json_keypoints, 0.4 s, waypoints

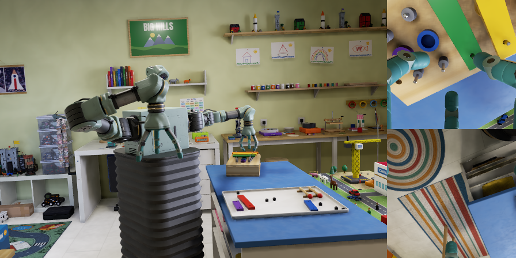R 444 -275 331, 0 0 -100, 0 100 0, 142, tips 0 -82 147, 71 41 147, -71 41 147. L -72 768 153, -3 3 -100, -62 78 5, 57, tips 0 37 146, 32 -18 147, -32 -18 146. Base. Camera 1502 -975 557, -77 63 -11, 64 77 -5
{"right": {"points": [444.1, -274.5, 450.7, 443.8, -355.6, 330.7, 443.8, -193.5, 330.7], "thumb": [0.0, -81.8, 146.7], "index": [70.7, 40.8, 146.7], "middle": [-70.7, 40.8, 146.7]}, "left": {"points": [-68.1, 764.2, 273.2, -96.1, 798.4, 155.2, -48.2, 738.2, 151.5], "thumb": [0.0, 36.6, 146.4], "index": [31.7, -18.0, 146.5], "middle": [-31.7, -17.9, 146.3]}, "base": [0.0, 0.0, 0.000]}

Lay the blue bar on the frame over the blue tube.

{"right": {"points": [443.7, -274.3, 450.9, 443.5, -355.3, 330.9, 443.4, -193.2, 330.9]}, "left": {"points": [61.4, 693.7, 254.8, 41.1, 734.7, 136.6, 77.0, 661.1, 133.3], "thumb": [0.0, 38.9, 146.4], "index": [33.5, -19.3, 146.5], "middle": [-34.4, -19.2, 146.2]}}
